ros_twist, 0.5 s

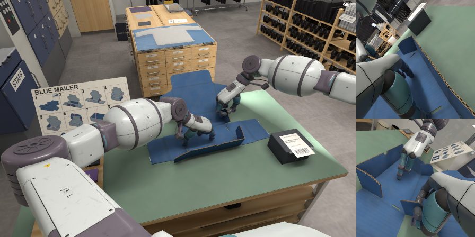R 846 -120 879, 5 0 -100, -6 100 -1, 0, tips 23 47 132, 28 65 136, 9 54 82. L 746 41 841, 21 1 -98, -4 100 0, 69, tips 21 3 153, 22 -119 155, 9 -55 93. Base. Camera 89 253 1535, 76 -14 -64, -21 -98 -3

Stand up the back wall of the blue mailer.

right_twist: {linear: {x: -0.060, y: -0.006, z: -0.024}, angular: {x: 0.01, y: -0.33, z: -0.01}}
right_gripper: {position: 0.000}
right_thumb: {thumb_x: 0.000, thumb_y: 0.000, thumb_z: 0.000}
right_index: {index_x: 0.000, index_y: 0.000, index_z: 0.000}
right_middle: {middle_x: 0.000, middle_y: 0.004, middle_z: -0.006}
left_twist: {linear: {x: 0.000, y: 0.000, z: 0.000}, angular: {x: 0.00, y: 0.00, z: 0.00}}
left_gripper: {position: 0.054}
left_thumb: {thumb_x: 0.002, thumb_y: -0.002, thumb_z: 0.000}
left_index: {index_x: 0.000, index_y: 0.002, index_z: -0.002}
left_middle: {middle_x: 0.000, middle_y: 0.000, middle_z: 0.000}
cmd_vel: {linear: {x: 0.000, y: 0.000}, angular: {z: 0.000}}
